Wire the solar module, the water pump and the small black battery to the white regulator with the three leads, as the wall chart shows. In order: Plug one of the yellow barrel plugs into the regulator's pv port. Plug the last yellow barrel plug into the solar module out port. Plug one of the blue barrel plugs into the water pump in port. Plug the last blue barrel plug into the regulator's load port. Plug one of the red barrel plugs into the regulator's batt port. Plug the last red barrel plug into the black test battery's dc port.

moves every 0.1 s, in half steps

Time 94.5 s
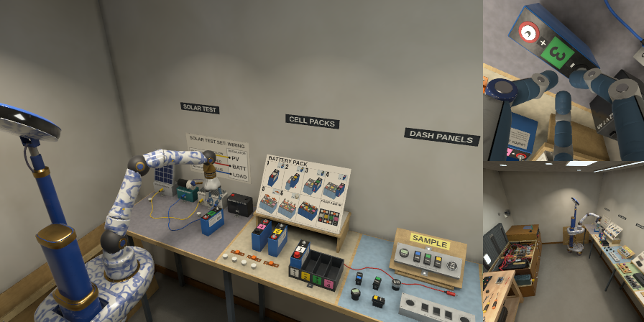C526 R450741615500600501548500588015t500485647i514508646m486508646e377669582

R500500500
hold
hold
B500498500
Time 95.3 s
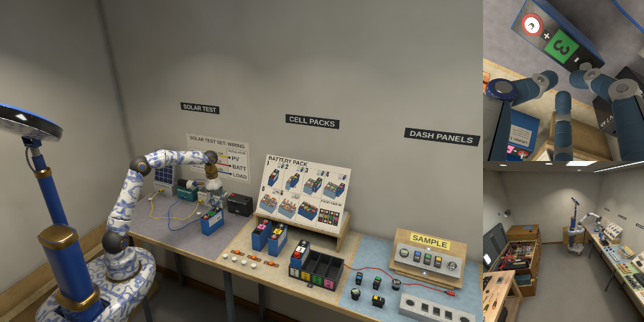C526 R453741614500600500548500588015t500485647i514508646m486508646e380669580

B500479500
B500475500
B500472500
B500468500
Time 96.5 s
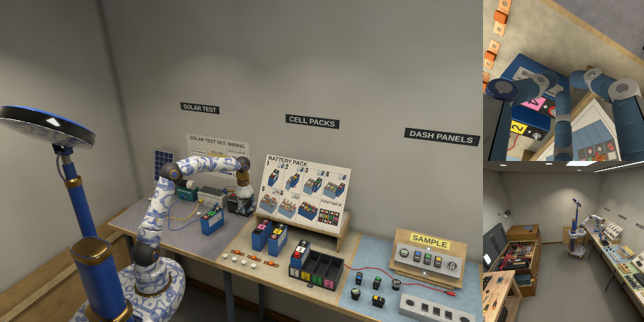C526 R493741592500600500548500588015t500485647i514508646m486508646e420669559

B500443500
B500441500
B500439500
B500438500
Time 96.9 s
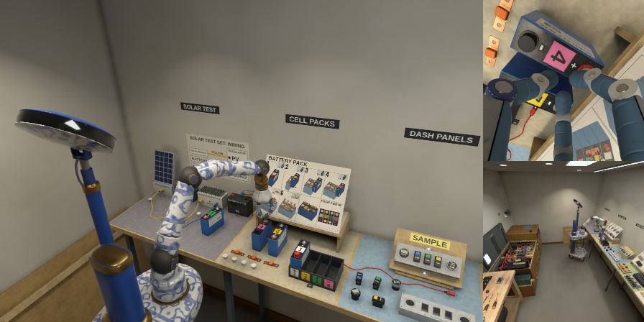C526 R515741580500600500548500588015t500485647i514508646m486508646e441669547

B500437501
B500436501
B499436500
B499435500
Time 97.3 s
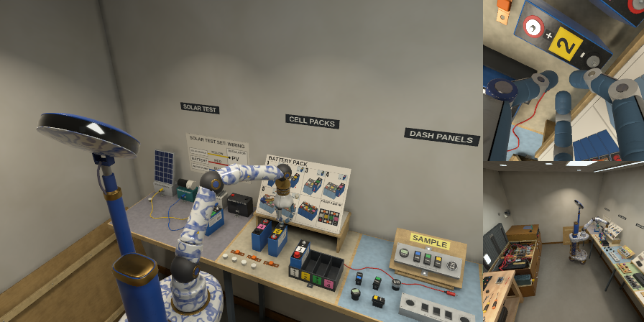C526 R538741568500600500548500588015t500485647i514508646m486508646e465669534

B500434500
B500434500
B500434500
B500435500
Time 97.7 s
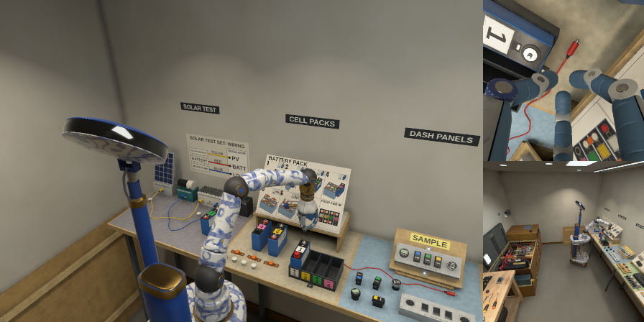C526 R562741555500600500548500588015t500485647i514508646m486508646e489669521

B500435500
B500436500
B500437500
B500439500
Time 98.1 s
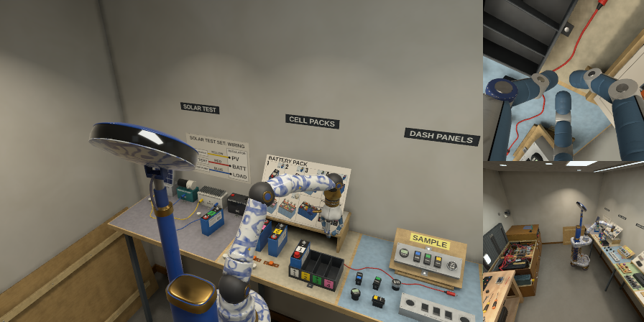C526 R585741542500600500548500588015t500485647i514508646m486508646e512669508

B500441500
B500442500
B500444500
B500446500
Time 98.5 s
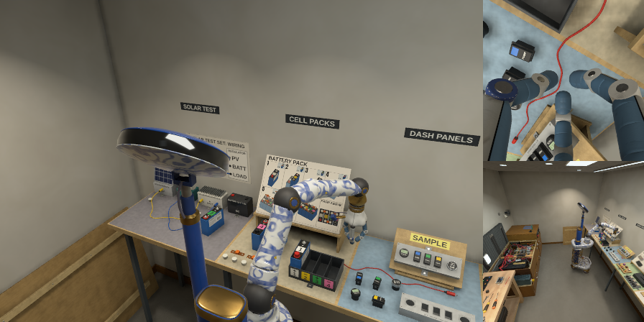C526 R607741530500600500548500588015t500485647i514508646m486508646e533669497

B500449500
B500451500
B500454500
B500456500
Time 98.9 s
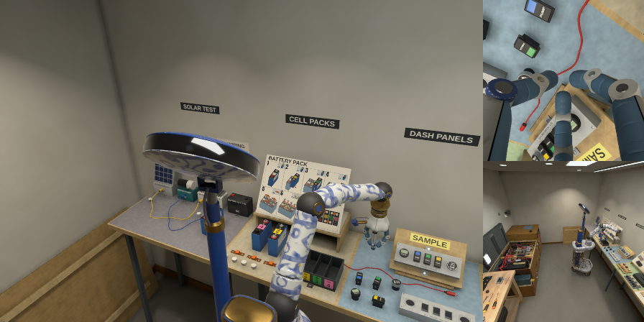C526 R625741521500600500548500588015t500485647i514508646m486508646e552669487

B500460500
B500463500
B499466500
B499469500
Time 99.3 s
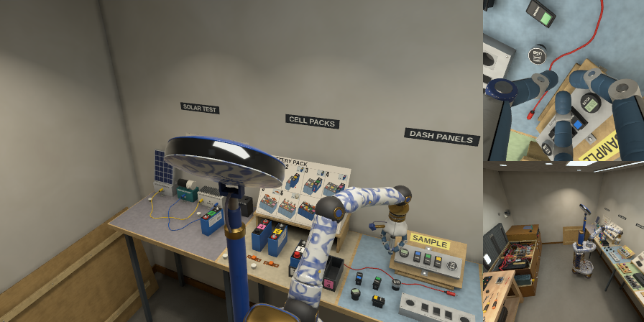C526 R639741513500600500548500588015t500485647i514508646m486508646e565669479

B500473500
B501477500
B500481500
B500485500
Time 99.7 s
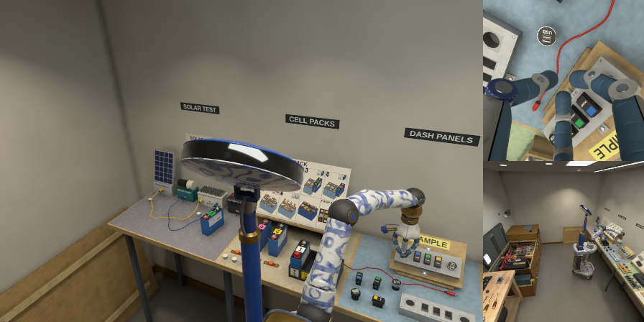C526 R648741508500600500548500588015t500485647i514508646m486508646e574669475

B500489500
B500492500
hold
hold
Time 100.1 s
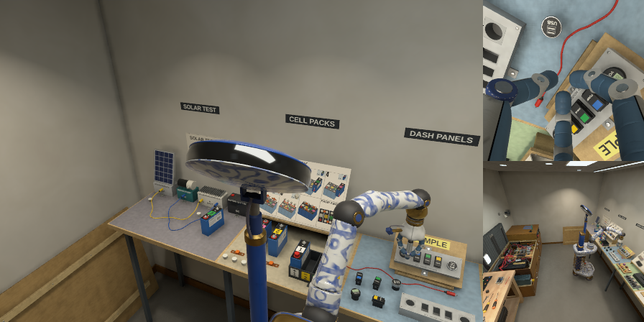C526 R651741506500600500548500588015t500485647i514508646m486508646e577669473

hold
hold
hold
R520508493502500499500
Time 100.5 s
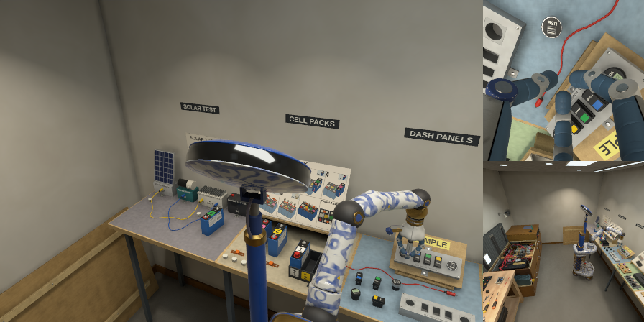C526 R650741506500600500548500588015t500485647i514508646m486508646e577669473

R540520487505500497500
R555540481511500495500
R558556479514500492500
R557568477516500491500
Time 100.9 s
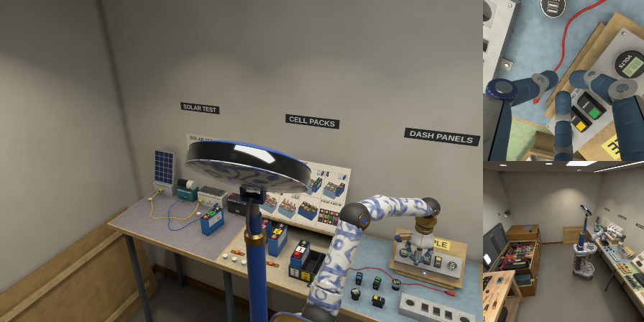C526 R660748503503600506548493588015t500485647i514508646m486508646e583672473

R554574479518498490500
R549578480516498491500m501500500
R543578482511500492500
R534566486508500494500
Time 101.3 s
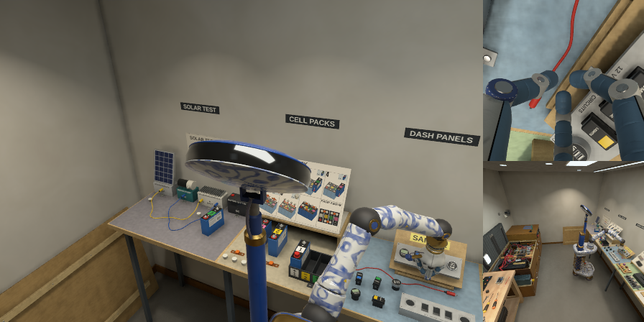C526 R671764500508598516546482587015t500485647i514508646m487508646e592676471

R522550489
R513528494
R505514497
R502504499
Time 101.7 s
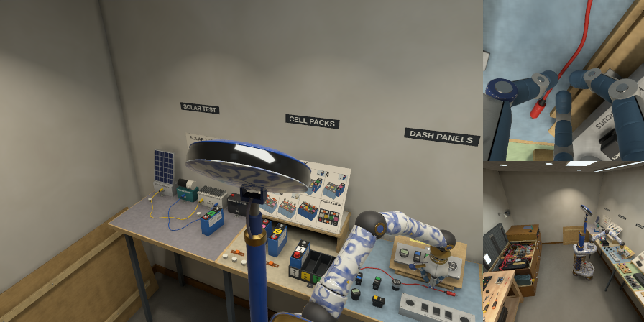C526 R674771498509598518546480587015t500485647i514508646m487508646e595679471

hold
hold
hold
R514502495497500502500
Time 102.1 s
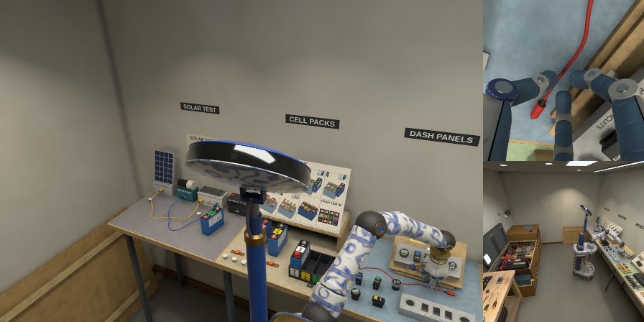C526 R675772498509598518546480587015t500485647i514508646m487508646e595679471

R529506489492500503500
R541512486489502505500
R541516486487500506500
R535520487492500506500
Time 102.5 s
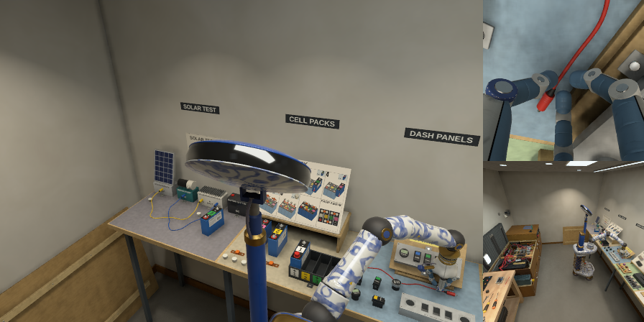C526 R682774495505599510547489588015t500485647i514508646m487508646e602686473

R526524492495500503500
R515522497e513524508
R507520500
hold
